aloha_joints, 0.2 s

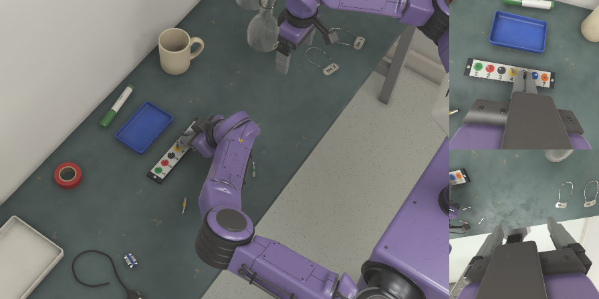R joints 87 50 110 95 38 137 172, 525 -250 195, 0 0 -100, 0 -100 0, 94. L joints 95 10 64 80 -106 -67 107, 643 0 30, 65 0 -76, 0 -100 0, 6. Torso joints 690. Camera 67 748 1546, 28 -44 -86, -82 -57 3
[1.665, 0.178, 1.113, 1.401, -1.856, -1.170, 1.869, 0.06, 1.514, 0.879, 1.917, 1.661, 0.656, 2.394, 3.009, 1.00, 0.690]

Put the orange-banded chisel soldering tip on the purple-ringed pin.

[1.665, 0.180, 1.111, 1.405, -1.859, -1.170, 1.873, 0.17, 1.514, 0.879, 1.917, 1.661, 0.656, 2.394, 3.009, 1.00, 0.690]
